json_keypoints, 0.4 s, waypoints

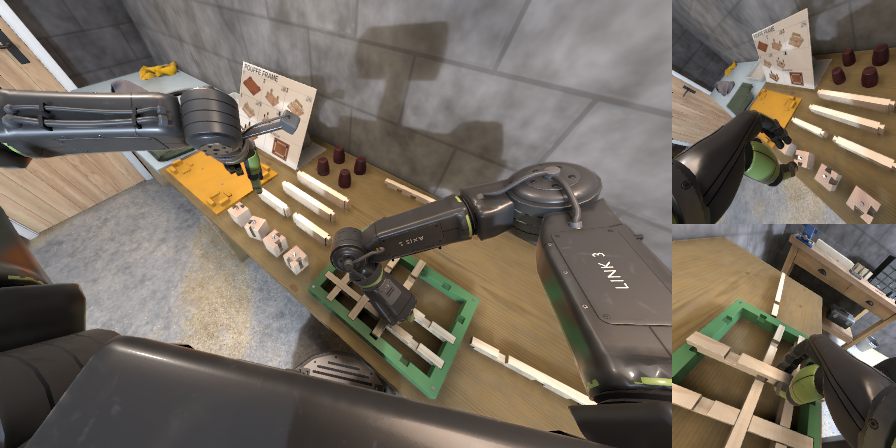R 289 -90 64, 13 -13 -98, -53 -85 4, 14, tips 13 34 125, 20 62 126, 4 63 125, -10 40 67, -21 39 59. L 440 264 254, 0 0 -100, -87 -50 0, 28, tips 15 -25 125, 23 -68 126, 7 -68 126, -10 -40 66, -22 -39 60. Base. Camera 96 16 601, 59 11 -80, 19 -98 0
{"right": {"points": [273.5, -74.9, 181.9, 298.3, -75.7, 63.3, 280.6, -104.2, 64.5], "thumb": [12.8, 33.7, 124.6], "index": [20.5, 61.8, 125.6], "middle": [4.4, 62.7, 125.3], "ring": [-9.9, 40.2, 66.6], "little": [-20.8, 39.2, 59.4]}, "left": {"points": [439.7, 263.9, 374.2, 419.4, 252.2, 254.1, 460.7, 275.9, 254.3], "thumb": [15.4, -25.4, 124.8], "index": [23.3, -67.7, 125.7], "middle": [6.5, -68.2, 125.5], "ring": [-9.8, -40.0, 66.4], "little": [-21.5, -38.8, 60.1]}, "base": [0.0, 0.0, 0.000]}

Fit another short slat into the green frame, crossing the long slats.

{"right": {"points": [273.8, -77.0, 171.3, 294.2, -82.3, 52.7, 283.6, -99.6, 53.4], "thumb": [13.4, 45.7, 121.2], "index": [20.2, 55.8, 123.9], "middle": [4.6, 56.4, 122.8], "ring": [-9.8, 40.5, 66.5], "little": [-20.7, 39.3, 59.3]}, "left": {"points": [440.1, 263.3, 374.2, 419.6, 251.7, 254.2, 460.8, 275.9, 254.3], "thumb": [15.5, -25.5, 124.8], "index": [22.9, -67.6, 125.7], "middle": [6.5, -68.4, 125.5], "ring": [-9.9, -40.4, 66.2], "little": [-21.3, -38.9, 59.7]}, "base": [-0.1, 0.0, 0.000]}
